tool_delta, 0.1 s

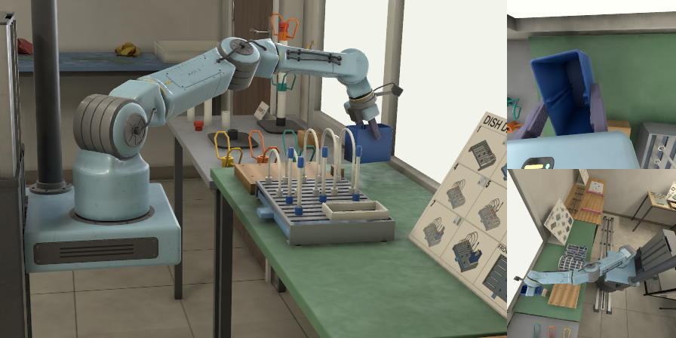R 323 445 2122, 39 90 19, 42 1 -91, 57. Base. Camera 538, 1 25 97, 100 -2 0

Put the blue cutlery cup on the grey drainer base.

R503500495500500500491 B500500500
